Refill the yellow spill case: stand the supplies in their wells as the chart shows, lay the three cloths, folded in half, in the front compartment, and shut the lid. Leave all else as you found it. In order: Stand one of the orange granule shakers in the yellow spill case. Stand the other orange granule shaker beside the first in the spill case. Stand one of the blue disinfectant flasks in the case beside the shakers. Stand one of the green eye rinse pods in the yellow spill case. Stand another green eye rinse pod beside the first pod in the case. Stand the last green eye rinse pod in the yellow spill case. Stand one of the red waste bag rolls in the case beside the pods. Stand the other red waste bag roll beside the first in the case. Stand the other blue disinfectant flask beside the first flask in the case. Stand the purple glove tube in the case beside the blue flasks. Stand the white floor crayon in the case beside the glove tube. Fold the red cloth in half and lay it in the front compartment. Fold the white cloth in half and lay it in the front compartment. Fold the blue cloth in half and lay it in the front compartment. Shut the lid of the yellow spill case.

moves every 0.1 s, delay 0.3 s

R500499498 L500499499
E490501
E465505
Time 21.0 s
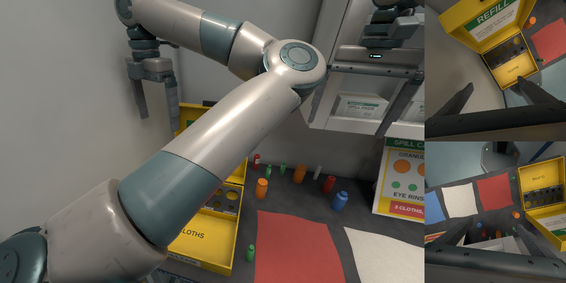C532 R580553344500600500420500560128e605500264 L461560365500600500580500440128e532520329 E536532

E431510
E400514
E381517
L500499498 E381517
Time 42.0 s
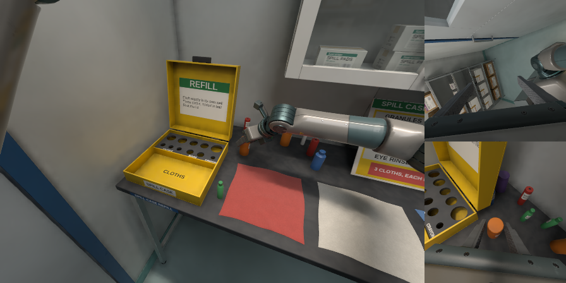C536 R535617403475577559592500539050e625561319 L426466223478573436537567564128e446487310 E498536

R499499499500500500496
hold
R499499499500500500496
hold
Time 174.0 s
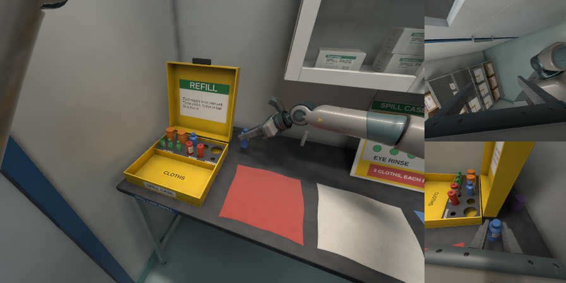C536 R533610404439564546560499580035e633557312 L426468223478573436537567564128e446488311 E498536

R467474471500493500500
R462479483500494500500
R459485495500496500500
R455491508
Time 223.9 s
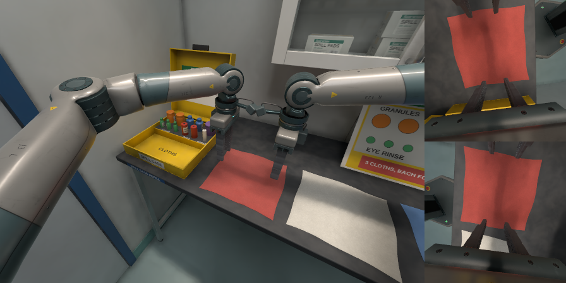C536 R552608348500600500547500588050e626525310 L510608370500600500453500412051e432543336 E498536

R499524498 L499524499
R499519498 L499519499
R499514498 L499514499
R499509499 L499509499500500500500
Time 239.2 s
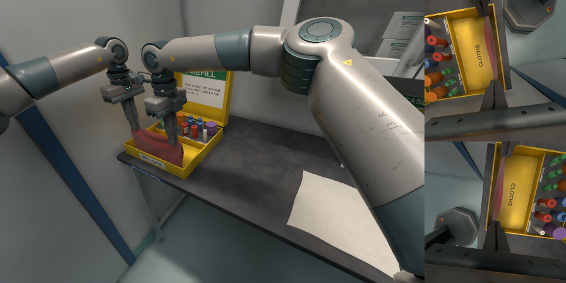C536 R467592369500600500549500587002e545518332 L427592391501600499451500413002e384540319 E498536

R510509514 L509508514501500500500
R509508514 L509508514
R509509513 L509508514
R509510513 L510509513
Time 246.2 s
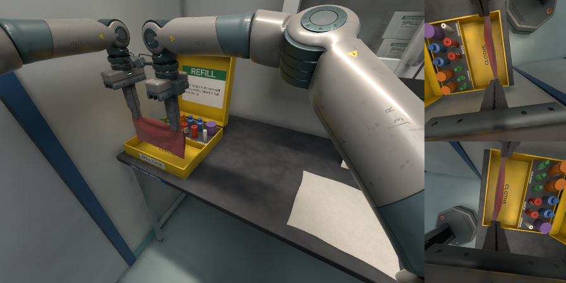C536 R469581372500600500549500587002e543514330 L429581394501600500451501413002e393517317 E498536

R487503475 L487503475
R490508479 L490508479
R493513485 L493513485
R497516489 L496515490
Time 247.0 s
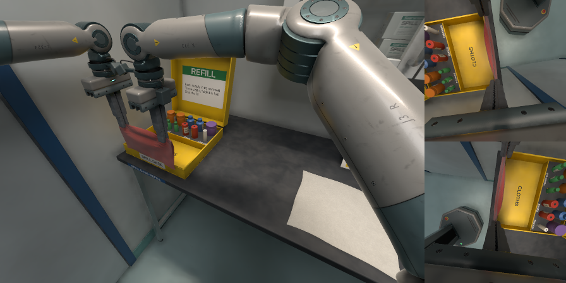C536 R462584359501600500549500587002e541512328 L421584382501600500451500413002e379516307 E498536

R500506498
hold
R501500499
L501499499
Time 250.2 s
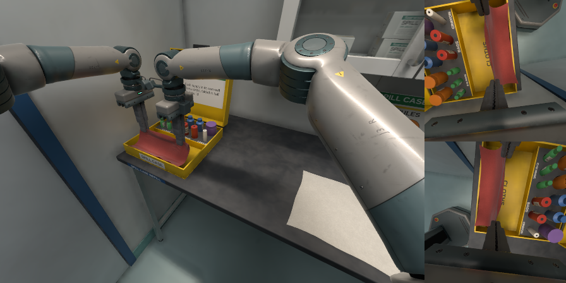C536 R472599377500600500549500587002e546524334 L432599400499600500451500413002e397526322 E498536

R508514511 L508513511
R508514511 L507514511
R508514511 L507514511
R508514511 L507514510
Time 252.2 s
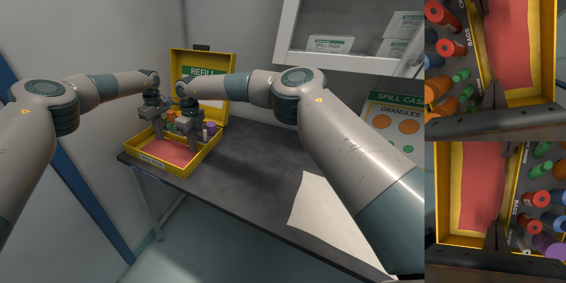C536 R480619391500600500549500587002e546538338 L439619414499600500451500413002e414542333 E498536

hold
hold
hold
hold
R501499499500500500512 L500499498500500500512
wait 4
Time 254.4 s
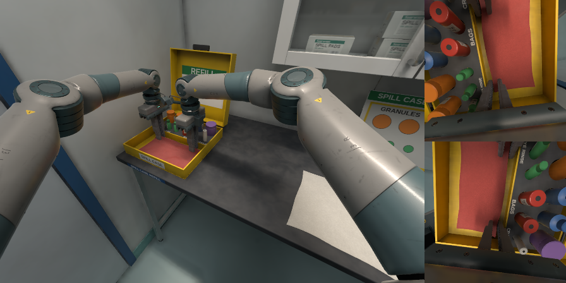C536 R481618393500600500549500587014e546538338 L440618415500600500451500413014e416543333 E498536

R502477498 L501477498
R501475495 L501474495
R500473492 L500471492
R500471489 L500470489
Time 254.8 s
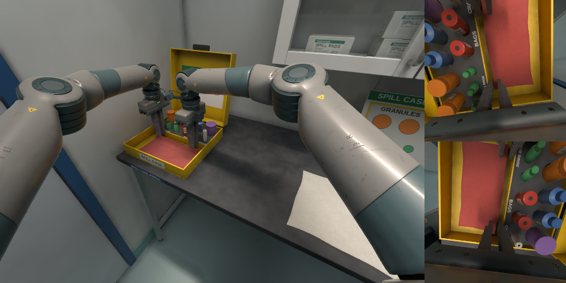C536 R481613393500600500549500587014e546536338 L441614416500600500451500413014e417541333 E498536

R500468487 L499468486
R501466486 L500466485
R504468484 L503468484
R510472482500500500506 L510471482500500500505
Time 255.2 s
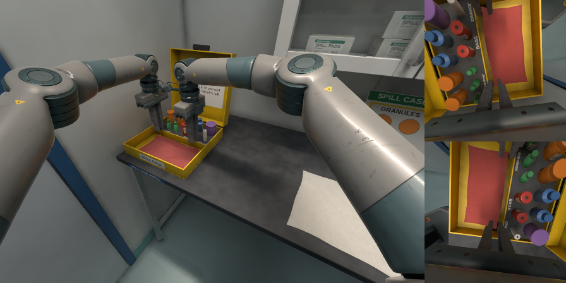C536 R481604391500600500549500587014e547530336 L441604414500600500451500413014e415535331 E498536

R521481480 L520480480e499483495
R531489478500500500504 L530488478500500500504e502485496
R538495477 L537494477
R541498476499500500504e545489495 L540497476500500500504
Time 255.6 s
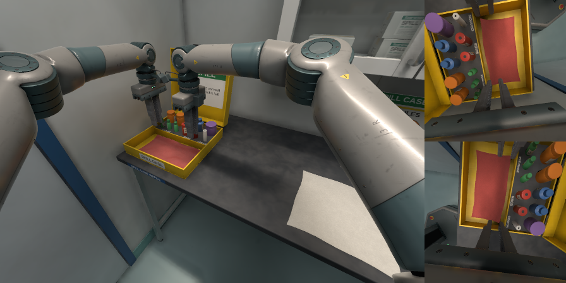C536 R483595386500600501549499587020e552523335 L443595409500600500451500413019e411528329 E498536

R541499476 L541498476
R540499476499500500504 L541499475499500500505
R541500476 L541499475
R541499476500500500504 L541499476499500499504
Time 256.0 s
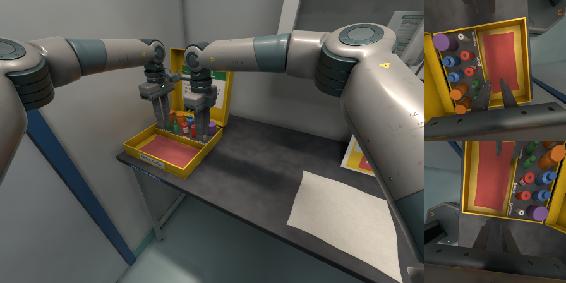C536 R494594379500600501549499587028e567518333 L454594402500600501451500413028e412523327 E498536

R541499476 L541499476
R541499476499500500504 L541499476500500499504
R541500476 L541499476
R540500476 L541500476
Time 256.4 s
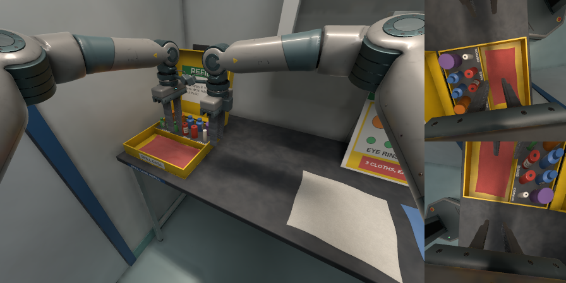C536 R506594373500600501549499587036e578517331 L465594396500600500451500413037e414521327 E498536

R540503476500501499500e539498485 L541503477500501500500
R539505476500502499504e538499484 L541505478500502500503
R538506476e537501484 L540506479
R537507476499502500500e536503484 L539506479500502500500
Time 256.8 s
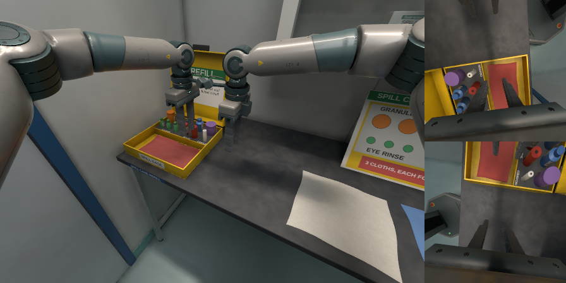C536 R520594365500600501549500587040e595515325 L479594388500600500451500413041e419518327 E498536

R535507478499502500500 L536506480500502500500
R533507479 L535506481500502500503
R531506480500502500500 L532506483
R529505481500502500504 L530506483500502499500
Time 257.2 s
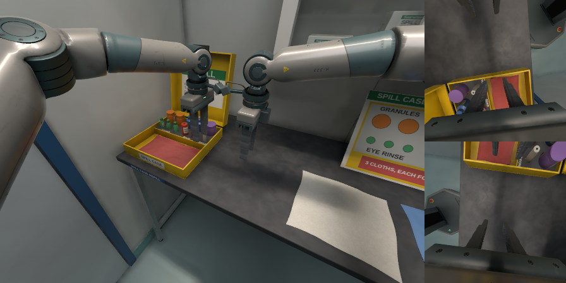C536 R531597358500600500551500586044e607515320 L492596381500600500449500414044e426517328 E498536

R526505483 L527505485
R523504484 L525504486
R521504486500501499500 L522504487500501500500
R519503487 L520504488500501500503
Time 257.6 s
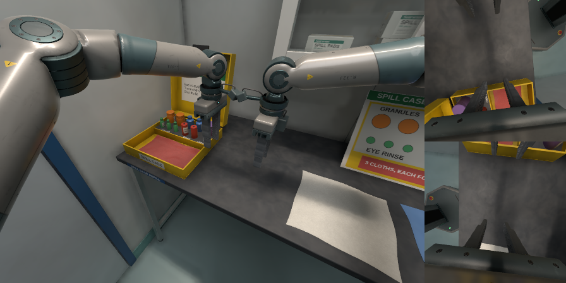C536 R540599353499600501552500585048e614516315 L500598377500600500448500415047e430517329 E498536

R517503488500502499500 L518503489
R515503489 L515502491500501500500
R512502491 L513502492
R510501493500501500503 L510502493
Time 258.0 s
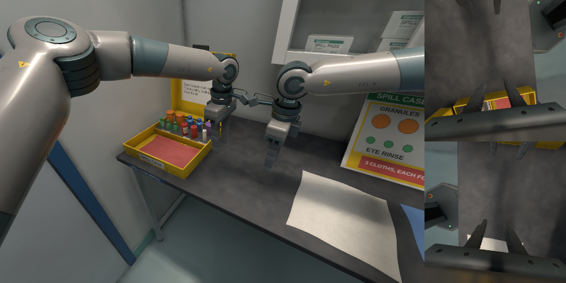C536 R547600348500600501553499585048e622519310 L508600373500600500447500415050e436518329 E498536

R508501494 L508501495
R506500496 L505500496
R503500497 L503500497
hold
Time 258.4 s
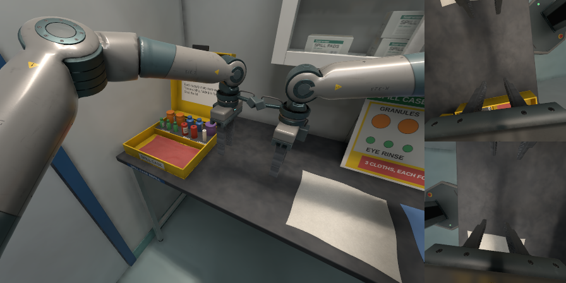C536 R551601346500600501555500584051e626520308 L512601371500600500446500416050e439518329 E498536

hold
hold
hold
hold
hold
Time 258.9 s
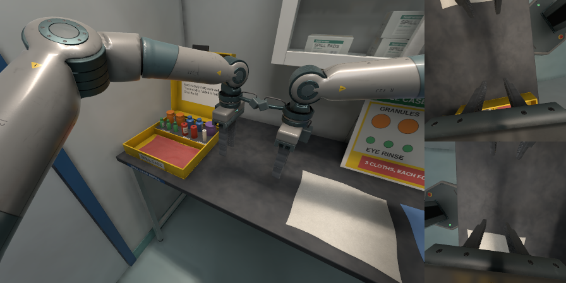C536 R552602345500600501555500584051e627520307 L513601371500600500446500416050e440518329 E498536

hold
R497499499 L498498499
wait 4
L499499499
B498496500
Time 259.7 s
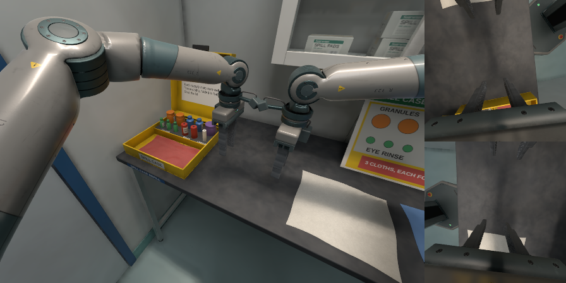C536 R551602345500600501555500584051e626520308 L513601371500600500446500416050e440518329 E498536

B492488500
B486477501
R502498497 B480466501
B474457501
B470451500
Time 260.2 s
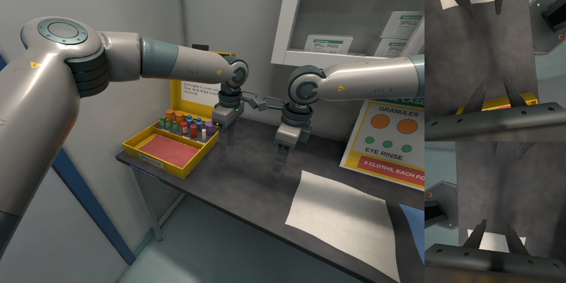C536 R552602345500600500555500584051e628520307 L513601370500600500446500416050e441518328 E498536

B468447501
B466444501
B465443501
B467445501
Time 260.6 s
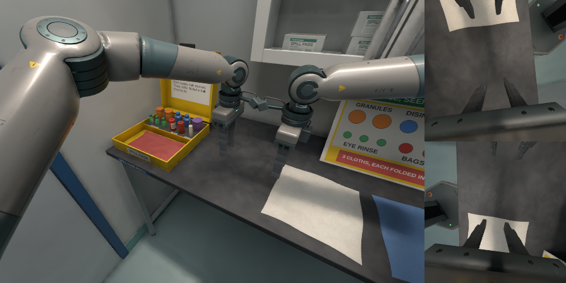C536 R552601345500600501555499584051e630520306 L513601370500600500446500416050e443518327 E498536

B469449501
B472454501
B476461500
B482470500
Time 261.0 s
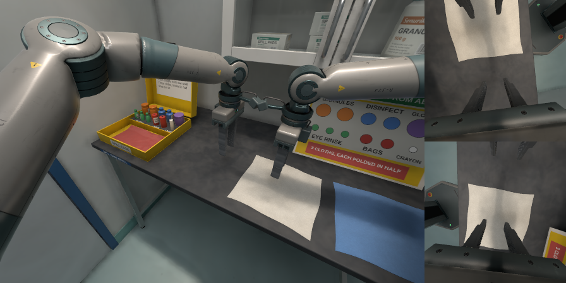C536 R551601345500600501555500584051e626520308 L513601371500600500446500416050e439518330 E498536

B488481500
B495491500
hold
hold
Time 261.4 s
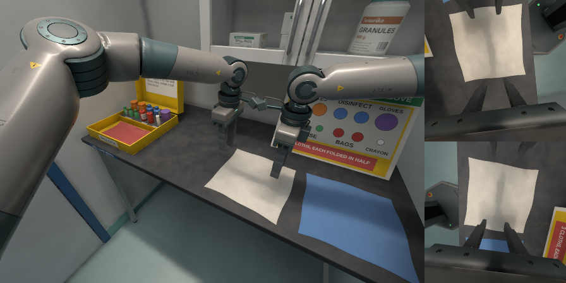C536 R551601346500600501555500584051e626520308 L512601371500600500446500416050e439518329 E498536

hold
hold
hold
hold
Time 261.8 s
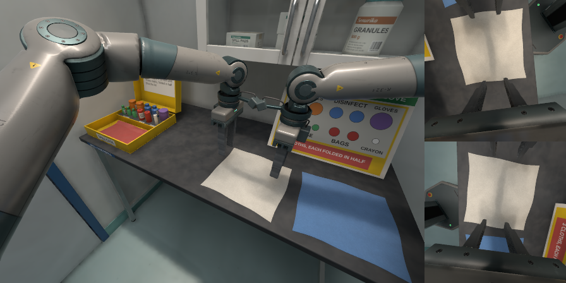C536 R551602345500600500555500584051e627520307 L513601371500600500446500416050e440518329 E498536

hold
R499502499 L499502499
R500506499 L500506499
R501512499 L501512499
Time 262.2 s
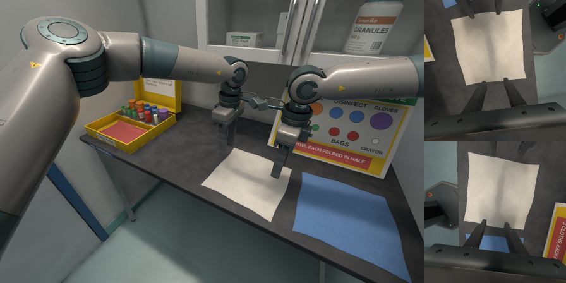C536 R551601345500600501555500584051e626520308 L513601371500600500446500416050e440518329 E498536

R501516499 L501517499
R501522499 L501523499
R501526499 L501527499500501500500
R502529498 L501530499
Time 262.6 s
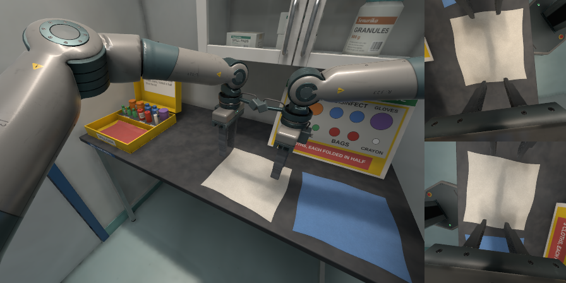C536 R552604345500600501555500584051e627522308 L513603371500600500446500416050e440519330 E498536

R502530499 L502531499
R502528499e498514507 L502529499
R502524499 L501525499
R501518499500500500500 L500519499
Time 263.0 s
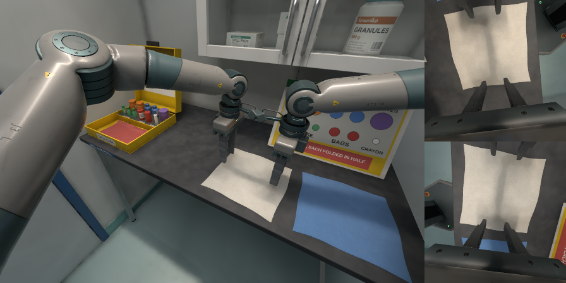C536 R552612345500600500555500584051e627526310 L514612371500600500445500416050e441524332 E498536

R500513498 L500514499
R500508498
R500504499 L500504499
hold
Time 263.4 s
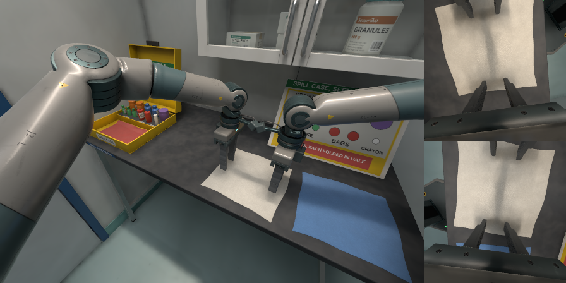C536 R553619345500600500555500584051e627529311 L514619371500600500445500416050e442528333 E498536

hold
hold
hold
R499499499
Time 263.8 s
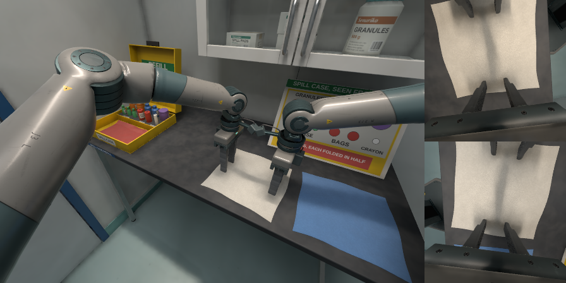C536 R553622345500600500555500584051e628530311 L515622371500600500445500416050e442529333 E498536

R499500499 L499501499
R499502499 L499502499
R499503499 L499503499
R499503499 L499503499
R499503499 L499503499
R499503499500500499497
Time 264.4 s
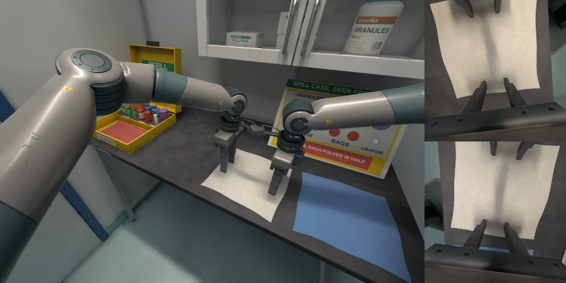C536 R553622345500600500555500584051e628530311 L515622371500600500445500416050e442529333 E498536

hold
hold
R500502499
hold
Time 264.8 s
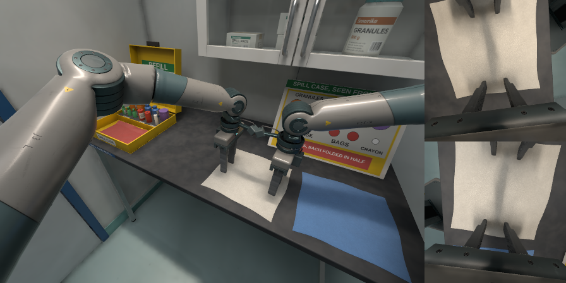C536 R553623346500600500555500584048e627531312 L515622371500600500445500416050e442530334 E498536

hold
R500502499500500500497 L499502499500501500496
hold
hold
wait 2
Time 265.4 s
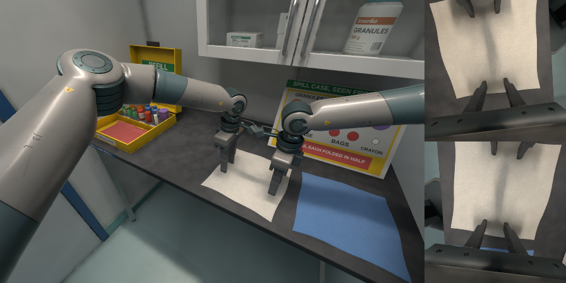C536 R553622345500600500555500584048e627531312 L515622371500600500445500416046e442530334 E498536

hold
R500501499500500500496 L499502499500500499496
hold
R500502499500500500497 L499502499500500500497
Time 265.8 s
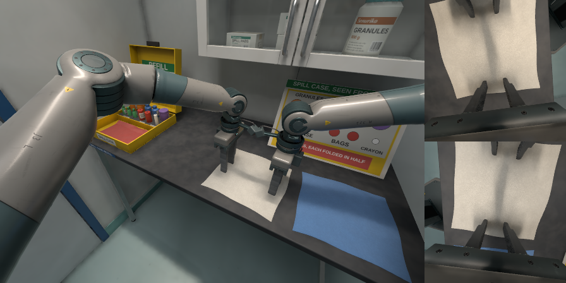C536 R553622345500600500555500584046e627531312 L515622371500600500445500417046e442530334 E498536

L499502499500500500500
R499502499500500500497 L500502499500500500497
hold
hold
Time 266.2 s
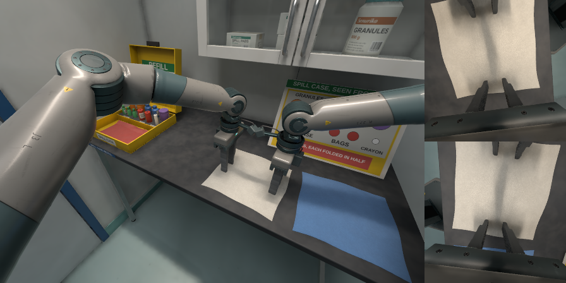C536 R553622345500600500555500584040e627531312 L515622371500600500445500417040e442529334 E498536

hold
R499502499500500500496 L499502499500500500495
hold
R500502499500500500497
hold
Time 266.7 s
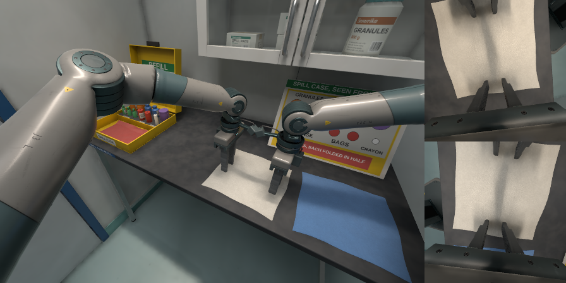C536 R553622345500600500555500584034e627531312 L515622371500600500445500417033e442529334 E498536

R500502499500500500497 L499503499500500499496
hold
L499502499
hold
